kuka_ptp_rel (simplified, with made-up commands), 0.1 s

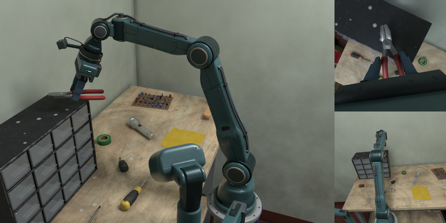R joints 4 18 71 -34 65 -9, 526 51 360, 39 21 -90, 61 -79 8, 48. Camera -58 804 804, 30 -82 -49, -94 -35 1

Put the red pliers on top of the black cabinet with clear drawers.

PTP_REL {A1 -2.10, A2 3.37, A3 -4.88, A4 0.52, A5 1.34, A6 1.72}
GRIP(37.5)
